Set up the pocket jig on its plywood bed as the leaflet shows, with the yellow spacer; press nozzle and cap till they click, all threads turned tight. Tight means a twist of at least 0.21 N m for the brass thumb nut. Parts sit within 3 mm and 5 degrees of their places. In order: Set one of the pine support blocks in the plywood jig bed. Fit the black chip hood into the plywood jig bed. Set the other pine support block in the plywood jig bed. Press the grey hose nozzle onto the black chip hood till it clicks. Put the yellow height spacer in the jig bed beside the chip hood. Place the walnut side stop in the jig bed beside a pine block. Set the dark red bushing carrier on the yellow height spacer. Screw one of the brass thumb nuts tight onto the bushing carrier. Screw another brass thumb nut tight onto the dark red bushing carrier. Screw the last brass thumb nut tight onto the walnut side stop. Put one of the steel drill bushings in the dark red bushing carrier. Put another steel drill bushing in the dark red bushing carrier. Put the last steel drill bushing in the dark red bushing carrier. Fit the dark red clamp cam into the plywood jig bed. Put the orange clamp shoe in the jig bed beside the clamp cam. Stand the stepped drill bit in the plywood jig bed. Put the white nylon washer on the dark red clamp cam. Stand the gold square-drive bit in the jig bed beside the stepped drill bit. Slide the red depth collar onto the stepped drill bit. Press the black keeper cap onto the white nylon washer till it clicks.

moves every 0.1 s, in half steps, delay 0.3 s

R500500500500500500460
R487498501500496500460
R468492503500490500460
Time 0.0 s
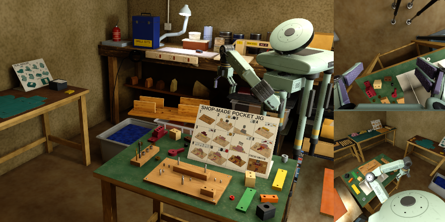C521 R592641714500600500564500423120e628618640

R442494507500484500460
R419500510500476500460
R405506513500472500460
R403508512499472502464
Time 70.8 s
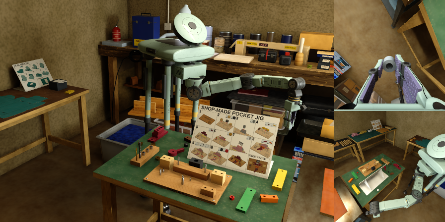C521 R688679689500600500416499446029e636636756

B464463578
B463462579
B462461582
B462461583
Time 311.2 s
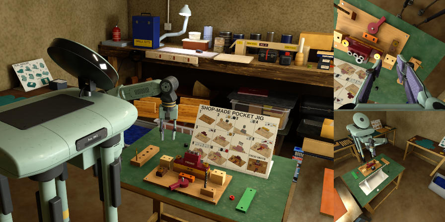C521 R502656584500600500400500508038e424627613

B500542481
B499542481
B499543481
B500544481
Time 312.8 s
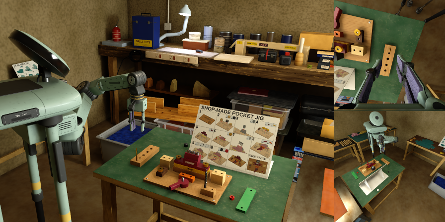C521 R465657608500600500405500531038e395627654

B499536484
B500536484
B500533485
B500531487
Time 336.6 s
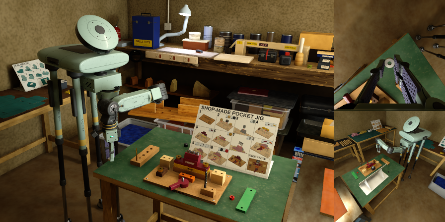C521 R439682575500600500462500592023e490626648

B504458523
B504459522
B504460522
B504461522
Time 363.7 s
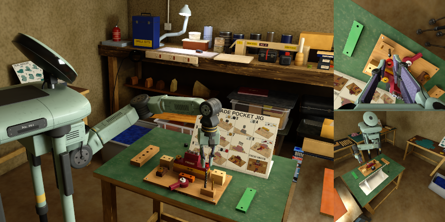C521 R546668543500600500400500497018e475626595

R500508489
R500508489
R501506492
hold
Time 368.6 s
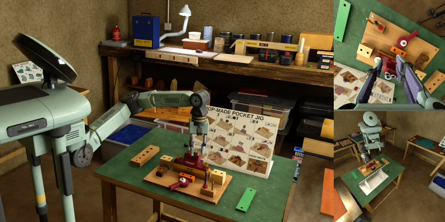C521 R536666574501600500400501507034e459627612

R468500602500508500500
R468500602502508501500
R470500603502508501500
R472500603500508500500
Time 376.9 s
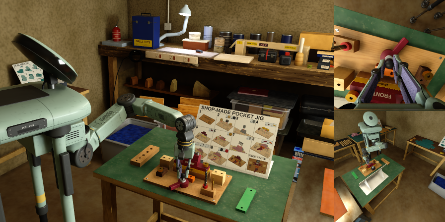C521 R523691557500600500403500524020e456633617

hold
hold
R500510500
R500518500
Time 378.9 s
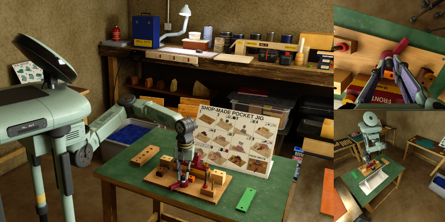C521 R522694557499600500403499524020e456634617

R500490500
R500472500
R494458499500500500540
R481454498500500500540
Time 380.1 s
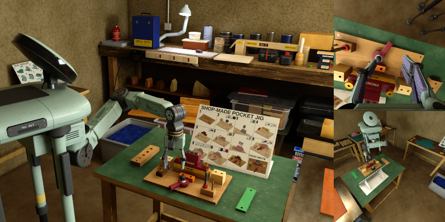C521 R511678556500600500403500523071e447626619

hold
hold
hold
hold
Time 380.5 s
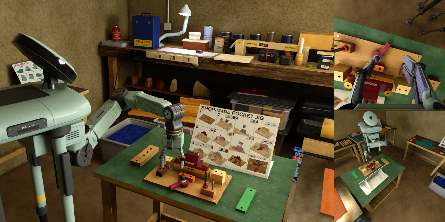C521 R510678556500600500403500523071e447626619

hold
hold
hold
hold
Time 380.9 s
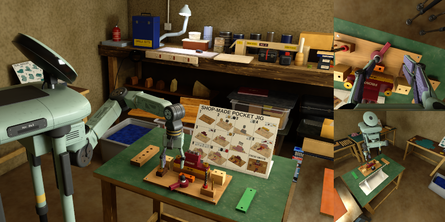C521 R510678556500600500403500523071e447626619

hold
hold
hold
hold
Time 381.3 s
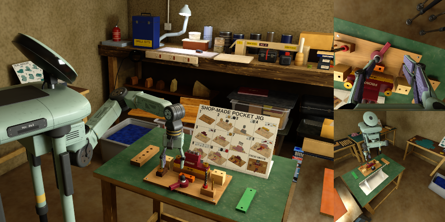C521 R510678556500600500403500523071e447626619

done
